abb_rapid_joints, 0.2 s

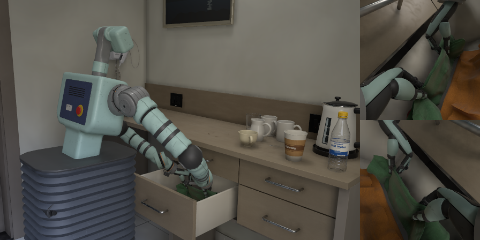R joints 29 52 -53 84 13 -12 53, 512 -253 565, 20 15 -97, 88 40 25, 0, tips 12 35 106, 18 45 106, 3 44 106. L joints 60 6 -83 57 2 -40 95, 514 -121 566, 19 -17 -97, -84 48 -24, 0, tips 12 -37 105, 20 -46 107, 4 -47 105. Torso joints 163. Base. Camera -674 -1306 1259, 67 71 -20, 73 -69 2
T_ROB_R: MoveAbsJ [29.4,52.0,-52.5,83.7,12.8,-12.0,52.8], vmax, fine, tool0;
T_ROB_R: g_MoveTo 0.0;
T_ROB_R: Set_thumb [12.0,34.7,105.6];
T_ROB_R: Set_index [18.5,45.3,106.1];
T_ROB_R: Set_middle [3.1,43.9,105.9];
T_ROB_L: MoveAbsJ [59.6,5.9,-82.7,57.1,2.2,-40.5,95.1], vmax, fine, tool0;
T_ROB_L: g_MoveTo 0.0;
T_ROB_L: Set_thumb [12.3,-37.5,105.1];
T_ROB_L: Set_index [19.5,-46.4,106.7];
T_ROB_L: Set_middle [3.7,-46.7,104.8];
Set_torso [162.5];
Set_base [0.0,0.0,0.0];

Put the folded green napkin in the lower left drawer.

T_ROB_R: MoveAbsJ [28.9,51.3,-52.6,83.9,13.4,-14.8,53.4], vmax, fine, tool0;
T_ROB_R: Set_thumb [14.1,50.7,99.8];
T_ROB_R: Set_index [17.0,35.0,102.1];
T_ROB_R: Set_middle [3.7,37.7,102.7];
T_ROB_L: MoveAbsJ [59.9,4.9,-84.3,56.0,4.9,-41.8,95.8], vmax, fine, tool0;
T_ROB_L: g_MoveTo 0.5;
T_ROB_L: Set_thumb [13.6,-52.7,99.4];
T_ROB_L: Set_index [17.2,-34.4,102.1];
T_ROB_L: Set_middle [3.2,-44.1,103.1];
Set_base [0.1,-0.1,0.0];
